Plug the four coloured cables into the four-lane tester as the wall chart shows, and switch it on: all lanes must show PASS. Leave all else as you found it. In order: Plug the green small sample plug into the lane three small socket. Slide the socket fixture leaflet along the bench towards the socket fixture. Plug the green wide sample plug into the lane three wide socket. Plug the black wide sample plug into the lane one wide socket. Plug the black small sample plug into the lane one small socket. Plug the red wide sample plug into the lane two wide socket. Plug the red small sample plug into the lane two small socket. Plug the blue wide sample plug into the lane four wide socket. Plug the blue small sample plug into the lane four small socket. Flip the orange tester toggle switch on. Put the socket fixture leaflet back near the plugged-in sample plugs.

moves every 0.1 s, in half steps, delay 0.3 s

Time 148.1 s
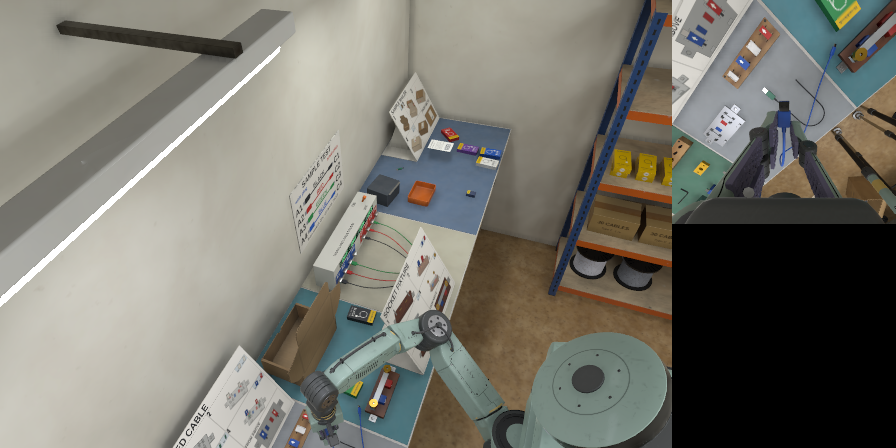C544 R468827382500600500595500532015e540786432

hold
hold
hold
hold
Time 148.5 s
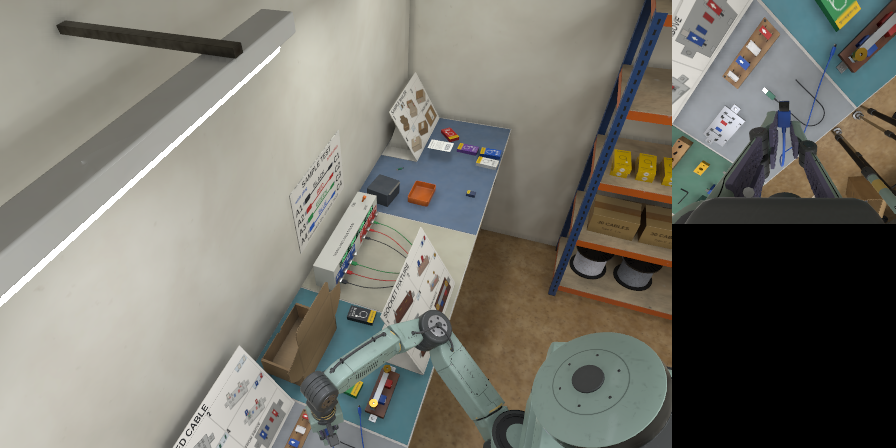C544 R468827382500600500595500532015e540786432

hold
hold
hold
hold
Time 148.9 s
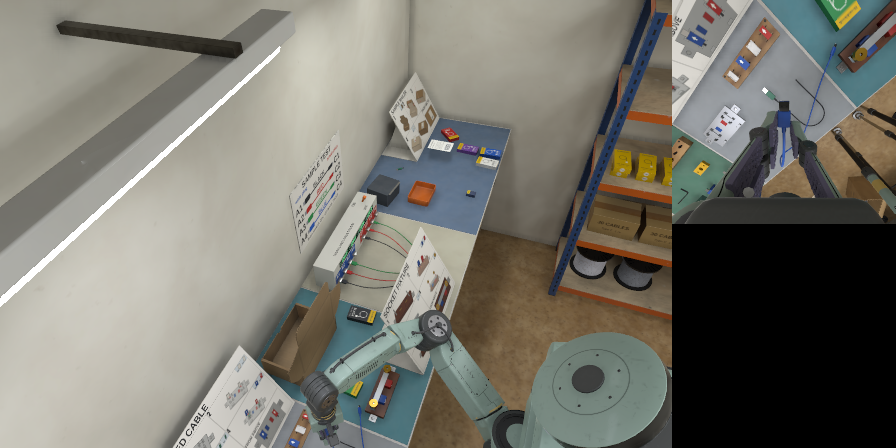C544 R468827382500600500595500532015e540786432

R500494500502500512500
R500484500504498521500e522506516
R502468501505494524500e518514519
R503456499505490524500
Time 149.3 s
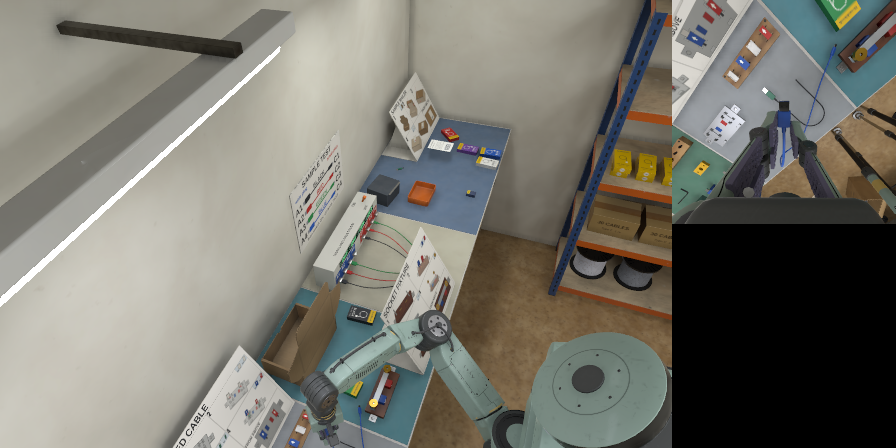C544 R468827382500600500595500532015e540786432

R504438500507486525500
R506420501509480530500
R510404502513476536500
R510394507516476539500e551474509
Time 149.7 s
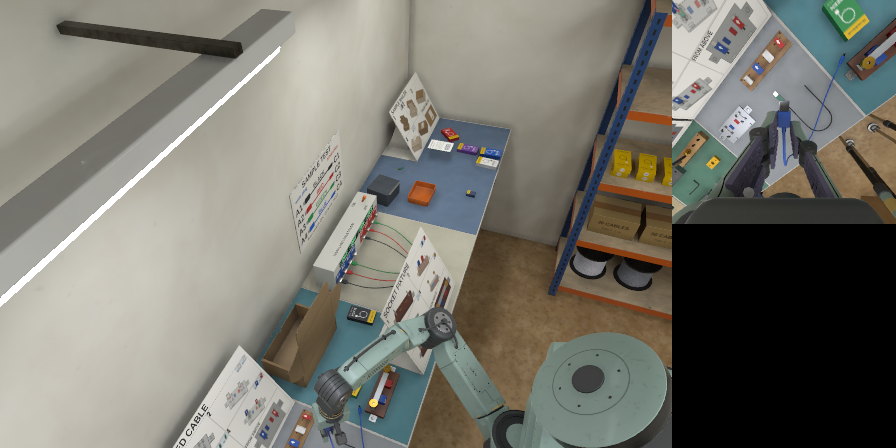C544 R468821382484599502592514536015e544787436

R511390511519478541500e553472508
R513386516521480542500e537492511
R512388523523484543500e522508514
R511390531524488541500
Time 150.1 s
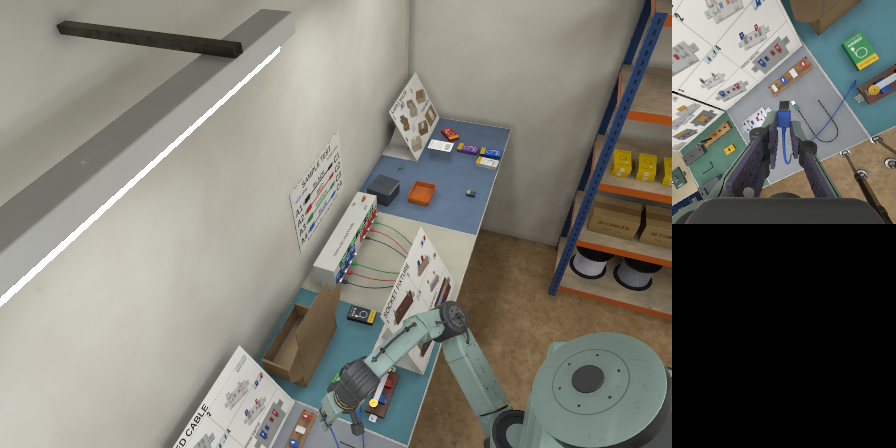C544 R470802382460591506580532551015e553782437

R513388536524494541500
R514386539527496540500
R515390541529498539500e547486503
R513392547530500537500e547488503
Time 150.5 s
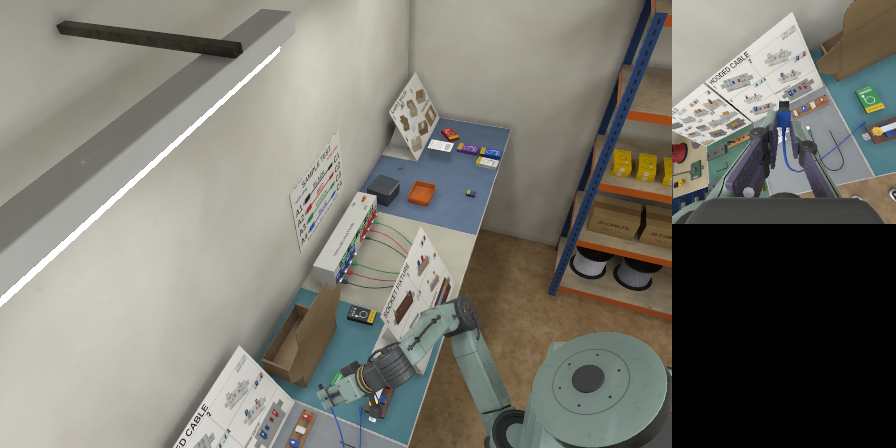C544 R472779387433574513561544566015e560781440

R514394549531502535500e542490503
R514394549533504536500e521502507
R515392552535506535500e506510507
R512396553536508533500e511506505
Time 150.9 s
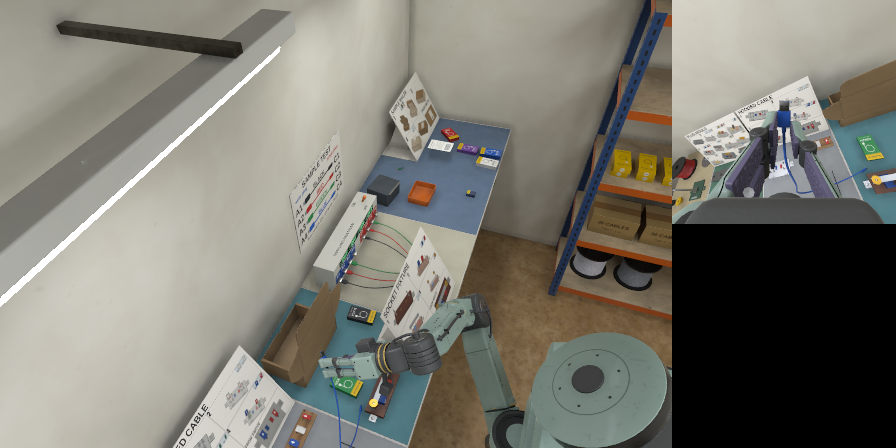C544 R475755396416549523547544576015e569779441

R510392552539510532500e505506504
R510390548539510532500e494508504
R508398543535510530500
R505408539531510529500
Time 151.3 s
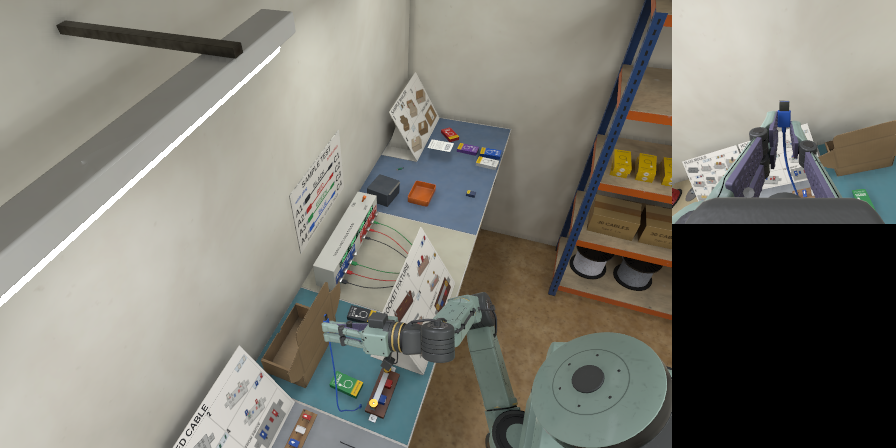C544 R478733406409521535540535584015e572779442

R505424530527508523500e495506502
R501440522521508518500e477512503
R497458516514506513500
R498474510509504508500
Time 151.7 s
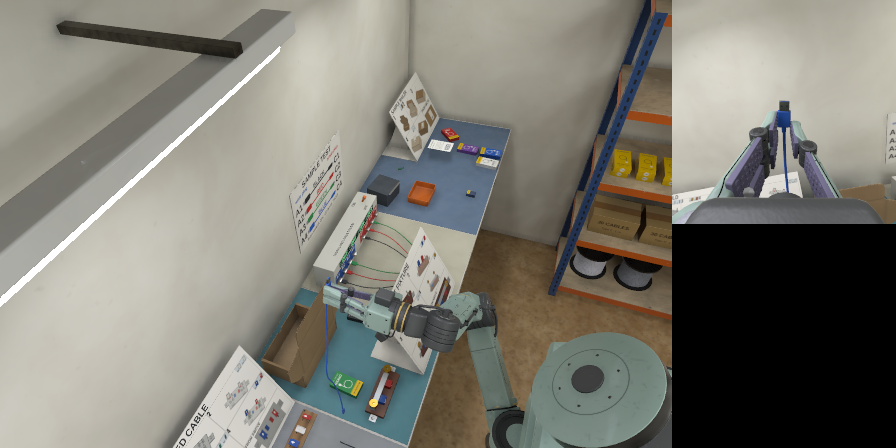C544 R480711415410492543540522589015e572780442

R500488504
R499496502501500503500
hold
hold
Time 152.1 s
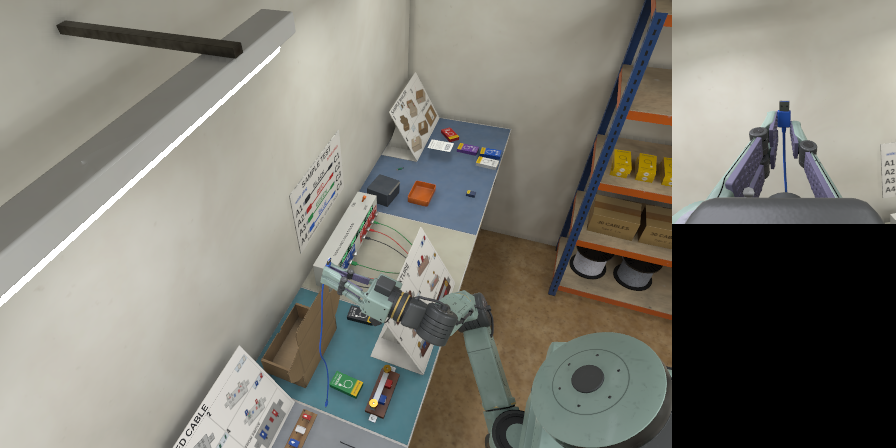C544 R481702419413479545542515589015e569781442

hold
hold
hold
hold
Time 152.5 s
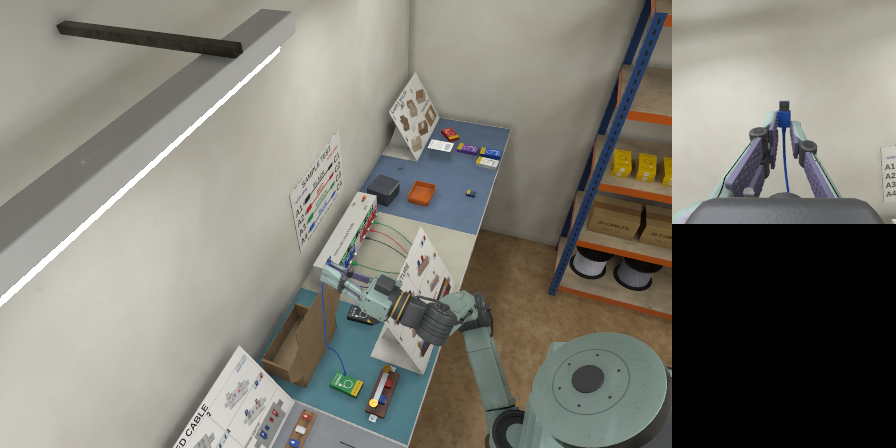C544 R481701419413477545542515589015e569781442

hold
hold
hold
hold
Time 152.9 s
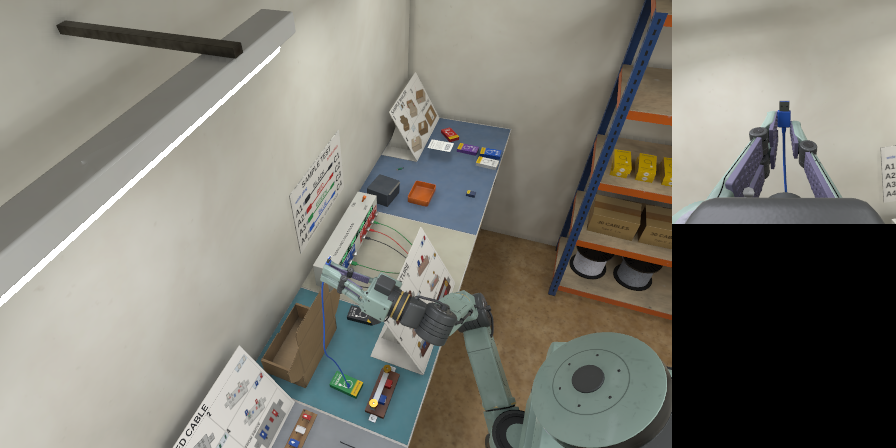C544 R481701419413477545542515589015e569781442

B500498500
B500495500
B501491500
B501489500
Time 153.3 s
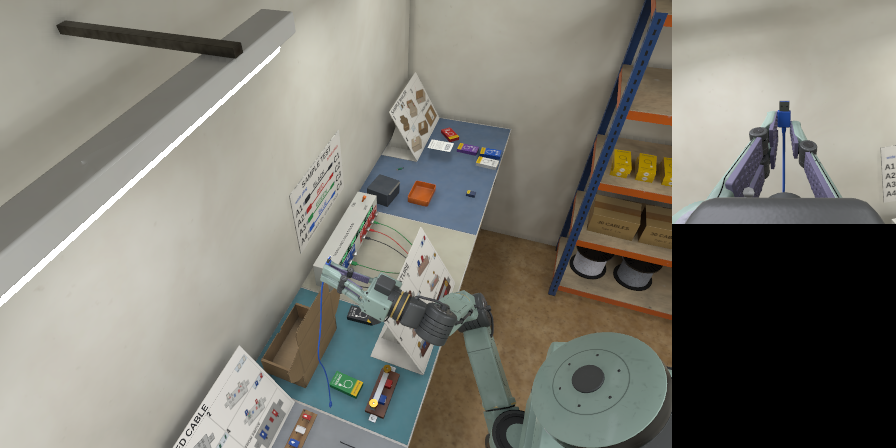C544 R481701419413477545542515589015e569781442

B501487500
B501484500
B502482500
B502480499
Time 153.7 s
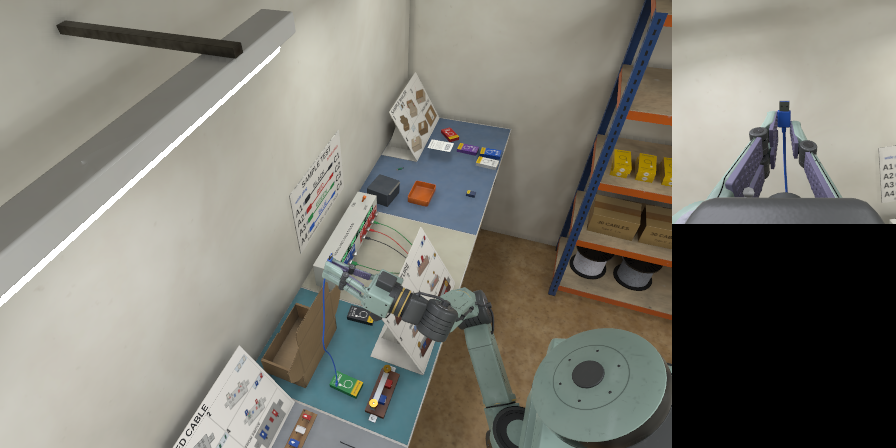C544 R482701422413478545542515589015e570781445

B502477499
B502474500
B502472500
B502471500
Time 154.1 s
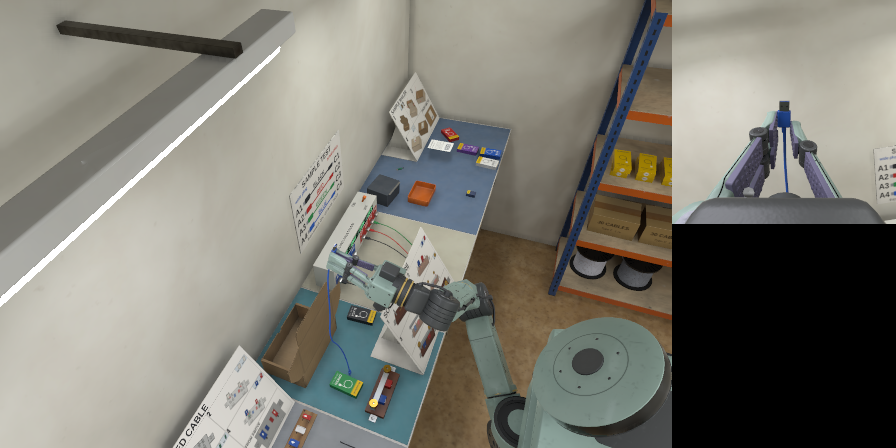C544 R484701429413478545542515589015e573781452

B502469500
B503467500
B503465499
B503463499
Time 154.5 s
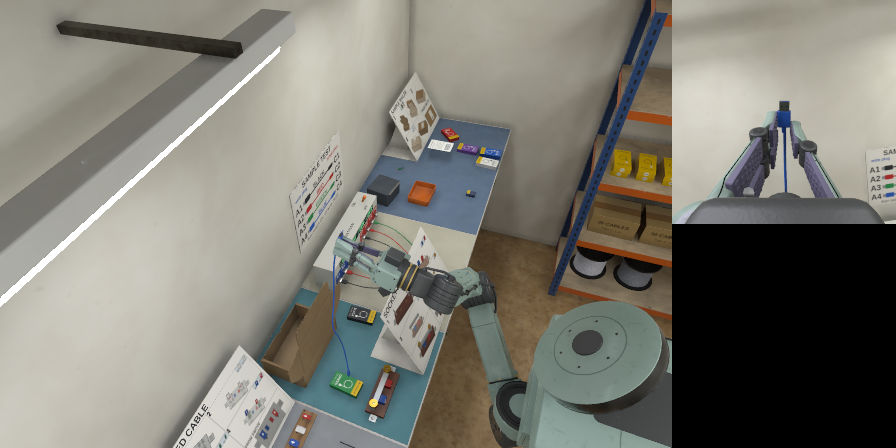C544 R488701439414478545542515589015e577781463

B503461500
B503459500
B503458500
B504457499
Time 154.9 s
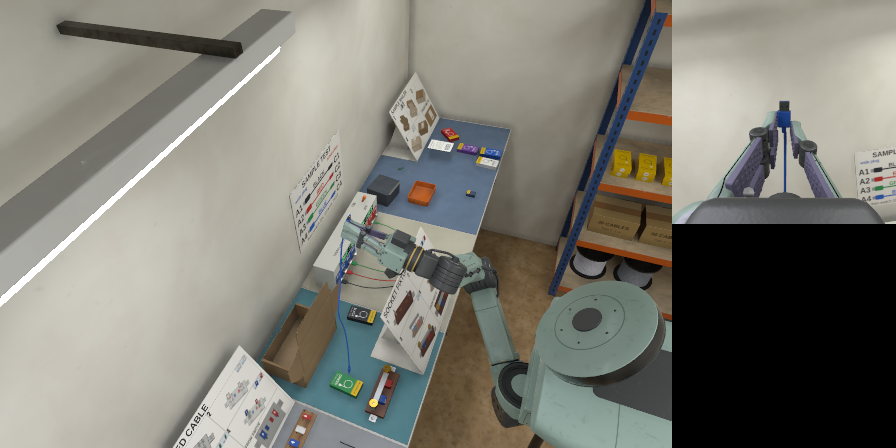C544 R493701453414478545543515589015e582781476

B504457499
B504456499
B503454500
B503453500
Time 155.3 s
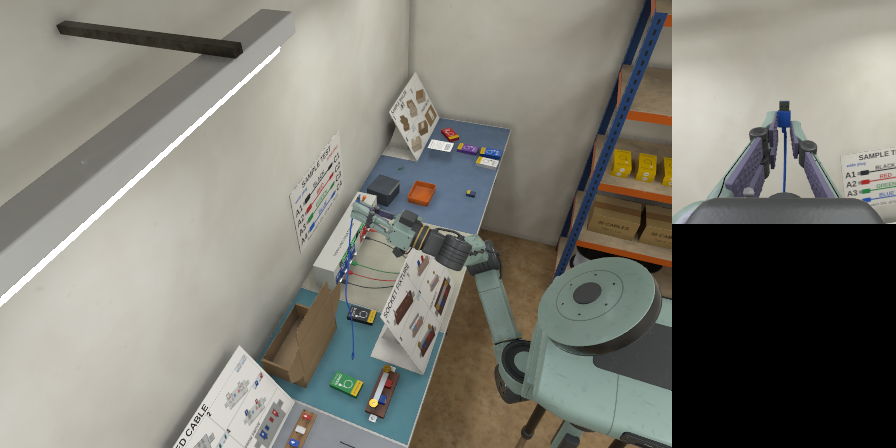C544 R499701470414477545543515589015e588781493

B504453500
B504452499
B504452499
B504452499
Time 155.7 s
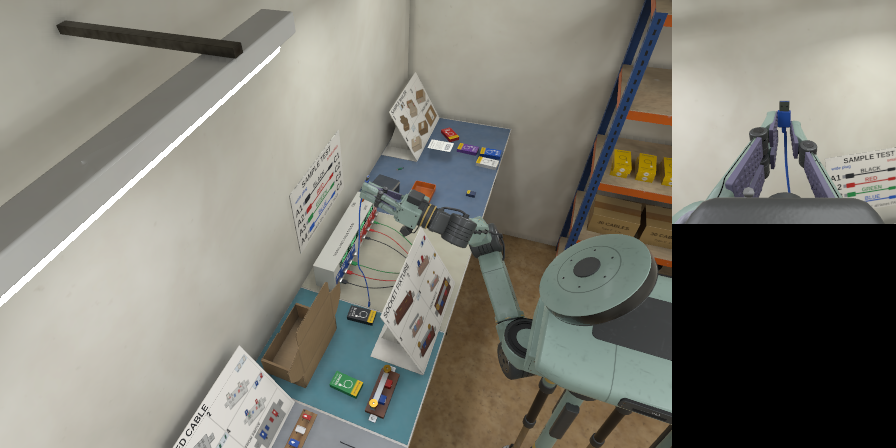C544 R506701488414478545543515589015e594781510

B504451500
B504451500
B504453500
B504452499
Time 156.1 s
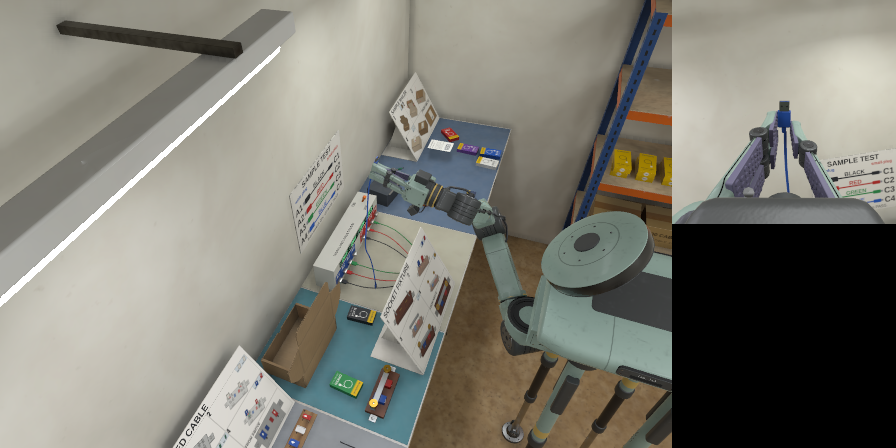C544 R512701507414477545543515589015e601781530

B504453499
B504453499
B503455500
B503455500
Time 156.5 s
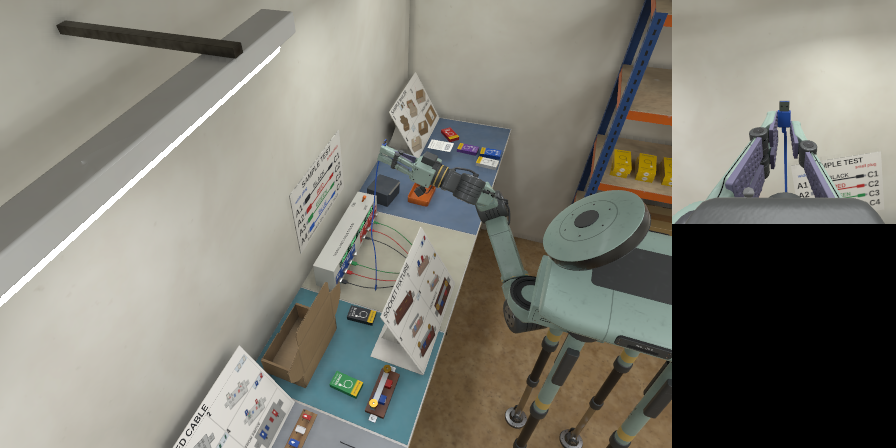C544 R519701526414478545543515589015e608781549

B503457500
B504458499
B504459499
B503461500
